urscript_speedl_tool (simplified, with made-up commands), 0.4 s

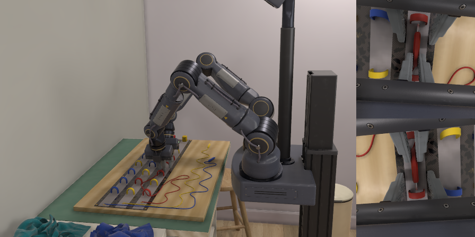R -79 636 1670, -9 93 -37, -97 -1 22, 41. L -88 637 1628, 8 93 36, 97 0 -22, 10. Base. Camera 1478, -1 25 97, 100 3 0

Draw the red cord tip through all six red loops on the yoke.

right: speedl(in_tool([-0.099, 0.000, -0.041, 0.00, 0.00, 0.00]), a=5)
right: rq_move(161)
left: speedl(in_tool([0.097, 0.001, 0.038, 0.00, 0.00, 0.00]), a=5)
left: rq_move(253)
set_base([0.000, 0.000, 0.000])
